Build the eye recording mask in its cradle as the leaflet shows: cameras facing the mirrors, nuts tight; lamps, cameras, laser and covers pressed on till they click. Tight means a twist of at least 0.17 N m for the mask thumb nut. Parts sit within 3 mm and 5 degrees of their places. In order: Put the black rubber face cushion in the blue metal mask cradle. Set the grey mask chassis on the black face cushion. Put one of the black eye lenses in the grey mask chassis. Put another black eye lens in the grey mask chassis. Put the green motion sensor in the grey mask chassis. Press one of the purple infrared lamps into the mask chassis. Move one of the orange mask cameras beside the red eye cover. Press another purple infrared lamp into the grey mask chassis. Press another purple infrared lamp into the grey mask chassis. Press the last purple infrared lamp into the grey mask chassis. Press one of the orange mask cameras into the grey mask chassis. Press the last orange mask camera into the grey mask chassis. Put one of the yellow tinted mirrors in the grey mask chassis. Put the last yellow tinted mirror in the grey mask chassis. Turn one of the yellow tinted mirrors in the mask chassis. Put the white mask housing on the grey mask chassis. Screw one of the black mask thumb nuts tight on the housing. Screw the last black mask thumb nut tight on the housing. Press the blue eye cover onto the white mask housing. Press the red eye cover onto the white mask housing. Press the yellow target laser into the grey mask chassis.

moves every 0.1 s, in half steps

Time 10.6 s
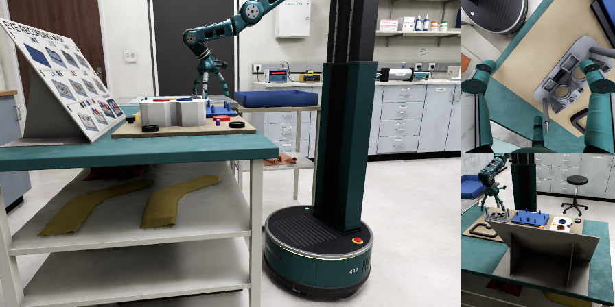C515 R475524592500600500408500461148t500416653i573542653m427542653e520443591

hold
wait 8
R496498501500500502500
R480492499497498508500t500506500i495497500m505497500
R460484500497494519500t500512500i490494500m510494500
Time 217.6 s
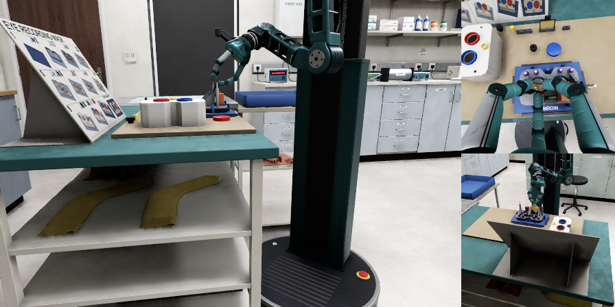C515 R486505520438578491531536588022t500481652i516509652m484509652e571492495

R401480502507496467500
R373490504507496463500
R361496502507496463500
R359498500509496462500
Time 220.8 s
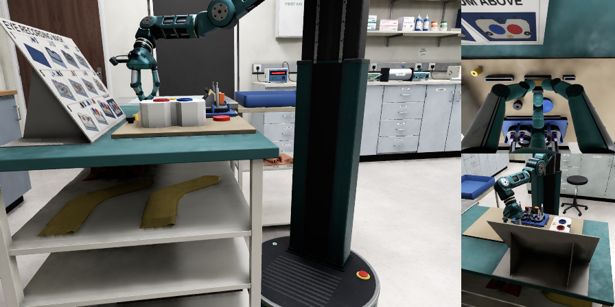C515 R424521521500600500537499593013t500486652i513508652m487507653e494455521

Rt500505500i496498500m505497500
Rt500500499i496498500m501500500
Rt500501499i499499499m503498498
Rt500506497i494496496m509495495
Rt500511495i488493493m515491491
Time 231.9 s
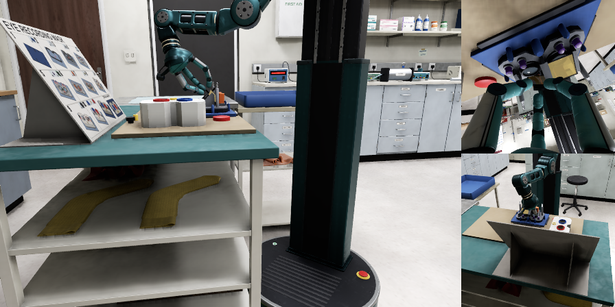C515 R476514519564575517546445570024t500480653i518510652m483510652e512455512

R510510503
hold
hold
Rt500503500i498499500m502499500
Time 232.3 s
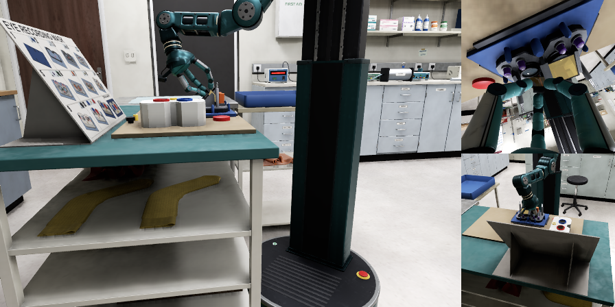C515 R477515519564575517546445570024t500480653i518510652m483510652e513456512

Rt500505500i496498500m504498500
Rt500505500
Rt500505500i496498500m504498500
Rt500505500i496498500m504498500
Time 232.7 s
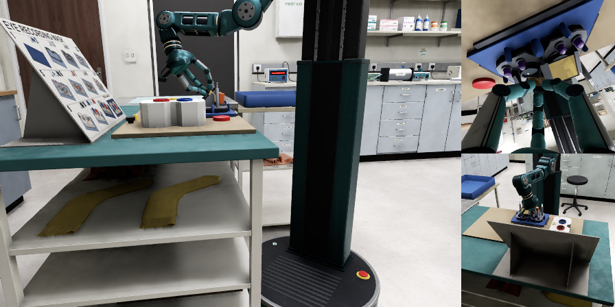C515 R477514519564575517546445570013t500486653i514508652m487508652e513456512

Rt500505500i496498500m504498500
Rt500505500i496498500m504498500
Rt500500499i496498500m500500499
Rt500499499i496497500m500500499
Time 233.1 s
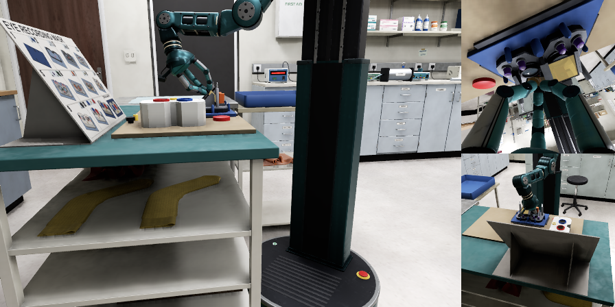C515 R477514519564575517546445570009t500488653i510506653m487507653e513456512

Rt500506497i495497497m508496496
Rt500512495i489494493m514492493
Rt500515493i485491489m519489489
Rt500512494m519489489
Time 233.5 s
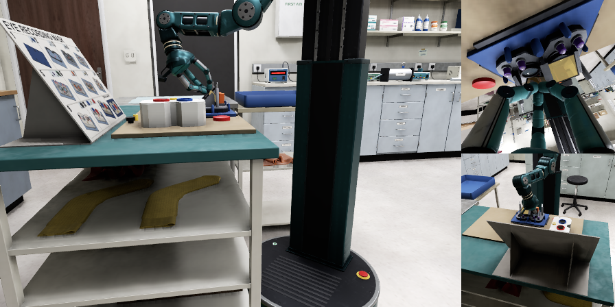C515 R477514519564575517546445570003t500493651i507504651m488507653e513456512

Ri487493492
Rt500510495m518490489
Ri488494492m518490489
Ri488494492
R500498500
R496494499
R492488497i488495493m519490489
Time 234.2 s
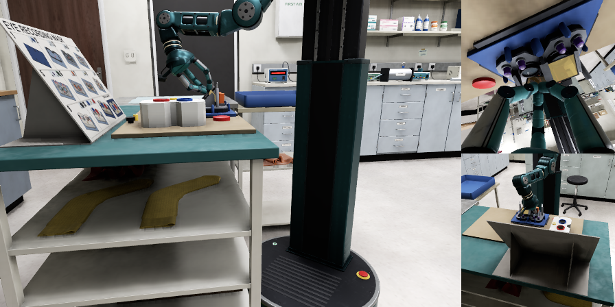C515 R477514519564575517546445570003t500493651i507504651m488507653e513456512

R490484497i488495493m519490489
R492484497i488495493m519490489
R487480496i488495492m519490488
R485476494i488495492m519490488
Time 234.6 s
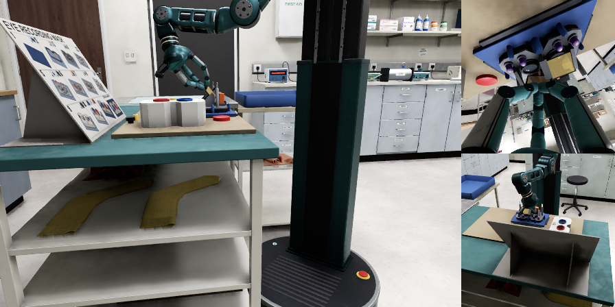C515 R475511518564575517546445570003t500493651i507504651m488507653e511455511

R483472492i488496493m520490488
R485472492t500510494i488496493m520490488
R483474494i488496493m520490488
R485476494i488496493m520491488
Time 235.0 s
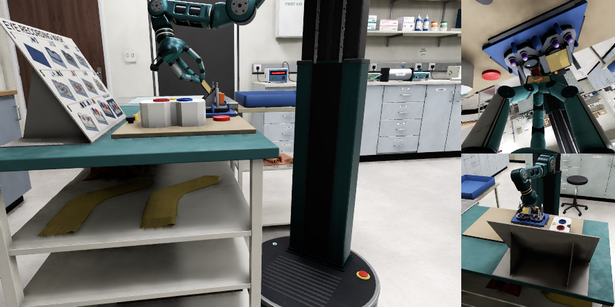C515 R471505517564575517546445570002t500493651i507504651m488507653e508452511

R492484497i488497493m520491488
Ri488497494m520491488
Ri488497494m520491488
Ri488497494m520491488
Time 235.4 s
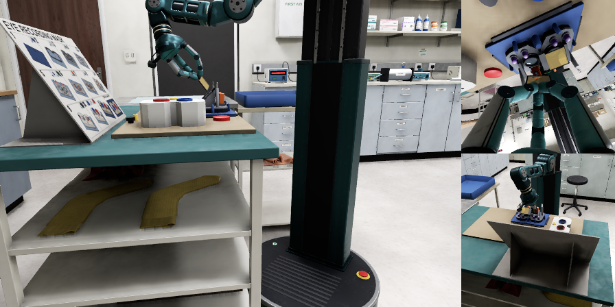C515 R470503517564575517546445570003t500493651i507504651m488507653e507451511

R502500500500500502500i488497494m520491488
R506496499500500516500i488498494m521491488
R512490500501498532500i488498494m521491488
R521484503498494543500i488498494m521491488
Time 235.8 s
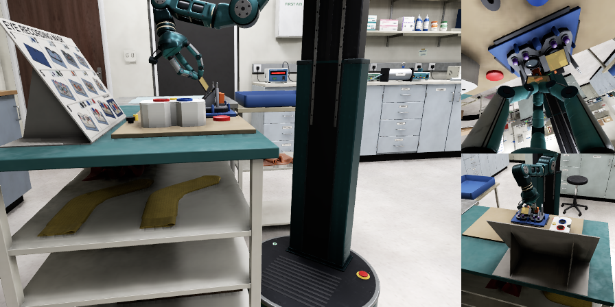C515 R471502517555582517552450570003t500493651i507504651m488507653e513456510

R527480502496492545500i488498494m521491488
R531478504490490544500i488498494m521491488
R535480505486488540500i488498494m521491487
R542482508483484537500i488498494m521491487
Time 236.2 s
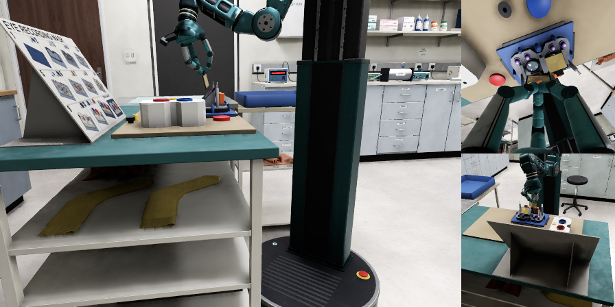C515 R476498517525596515559473576002t500493651i507504651m488507653e531466511

R548484509483482537500i488499494m521491487
R550488507485484533500i488499494m522491487
R549492505486486528500i488499494m522491487
R541498504490488526500i488499494m522491487
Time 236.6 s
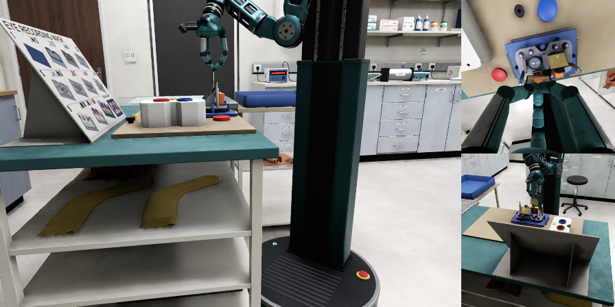C515 R485496519499600505553496584002t500493651i507504651m488507652e548471510

R533502505492490525500i488499494m522491487
R535512505491488538500t500509495i488499494m522491487
R541520506492486554500i488499494m522491486
R541532506491484564500i488499494m522491486
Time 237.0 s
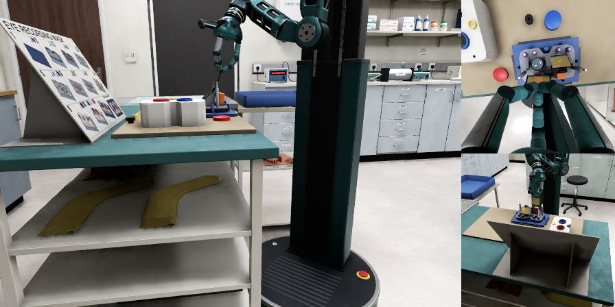C515 R492498519471596497544516588003t500493651i507504651m488507652e566473502

R533538503493484566500i488500494m522491486
R518538501498488553500i488500494m522491486
R504530501499494536500i488500494m522491486
R496518503501496518500i488500494m522491486
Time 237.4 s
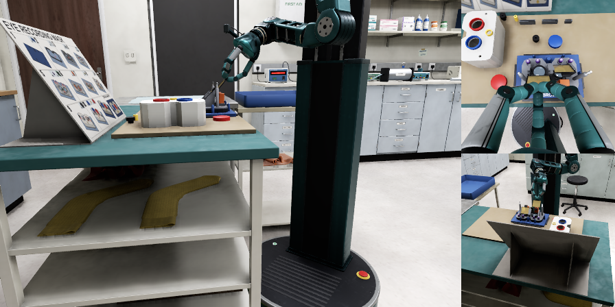C515 R496504519437577490526533591002t500493651i507504651m488507652e575470488

Ri488499494m522492486
Ri488499494m523492486
Ri488499494m523492486
Ri488499494m523492486
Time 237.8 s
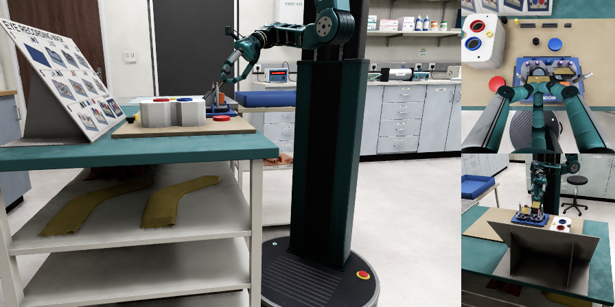C515 R495505520435576490525534591002t500493651i507504651m489507652e574470487

Ri488499494m523492486
R500500498i488499495m523492486
Ri488499495m523492486
Ri488499494m523492486
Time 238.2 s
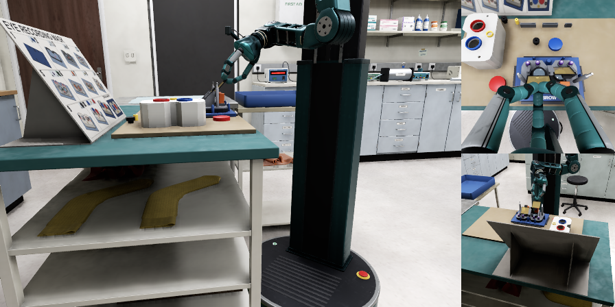C515 R495505520436576490525533591003t500493651i507504651m489507652e575470487

Ri488499494m523492486
Ri488499494m523492486
Rt499509495i488499494m523492486
R496502499500502502500t499509495i488499494m523492486
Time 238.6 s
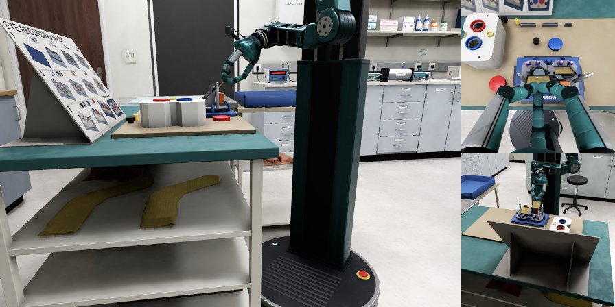C515 R496505520435576490525533591002t500493651i507504651m489507652e575470487

R490508497t499509495i488499494m523492486
R488514498500502502500t499509495i488499494m523492486
R486514498t499509495i488499494m523492486
R484516498t499509495i488499494m523492486
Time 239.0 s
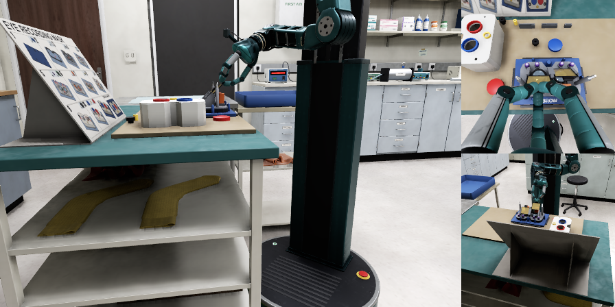C515 R493507519434575491526533591002t500493651i507504651m488507652e575470488

R479522497t499509495i488499494m523492486
R477524497t499509495i488499494m523492486
R479520497t499509495i488499494m523492486
R488514498t499509495i488499494m523492486
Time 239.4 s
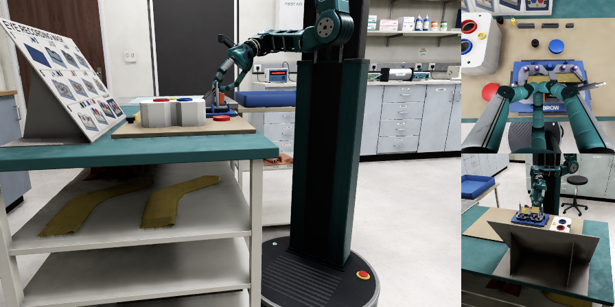C515 R489511519434575491526533591002t500493651i507504651m488507652e575471491

R494506499t499509495i488499494m523492486
Rt499509495i488499494m523492486
Rt499507496i490500495m520493488
Rt499507496i490500495m520493488
Rt500504498i495500498m511496495
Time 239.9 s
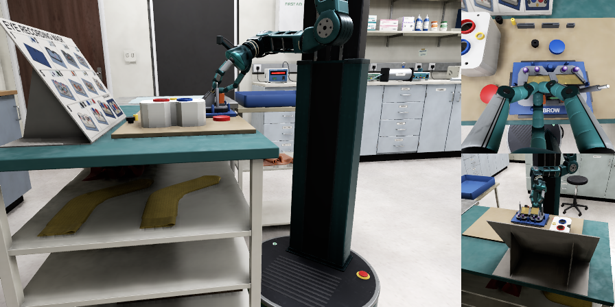C515 R488512518434575491526533591003t500493651i507504651m488507652e575471491

Rt500501500i499500500m501500500
Rt500499500i501500500m499500500
Rt500498500i501501500m499501500
Rt500498500i502501500m499501499
Rt500497500i503502500m499501499
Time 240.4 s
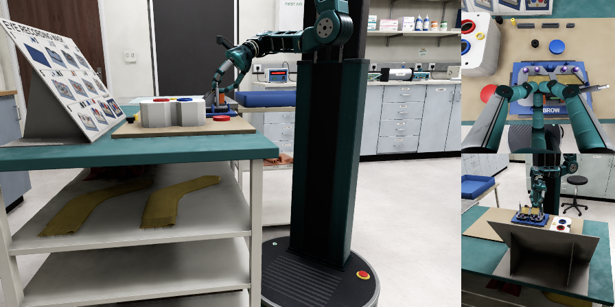C515 R488512518434575491526533591008t500490652i509505651m486508653e575471491

Rt500496500i504502500m498501499
hold
Rm499500500
Rt500498500m501499500
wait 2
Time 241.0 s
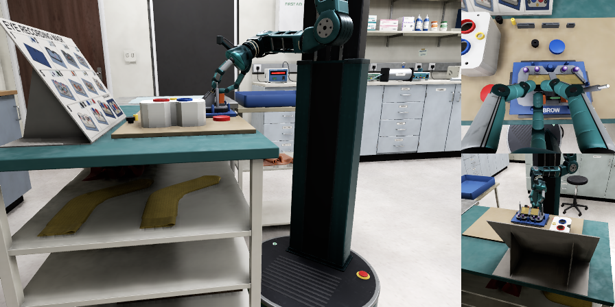C515 R488512518434575491526533591014t500486651i512507651m485509652e575471491

R506472501499504494500t500499501i501501501
R510446499498506488500t500495501i504503501m497501500
R500434484495510480500t500490501i509505501m492504500
R482440462492514473500t500485500i513508500m488507500
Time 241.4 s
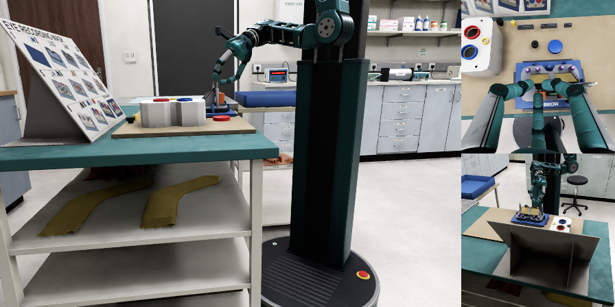C515 R489504517440580492532532589021t500481652i516509652m484509652e576471492

R462458433491518469500t500483500i516509500m485509500
R448480408493518469500t500482500i517510501m484509501
R440492392493520469500t500482500i517510500m483510500
R437496384495522466500t500481500i517510500m483510500
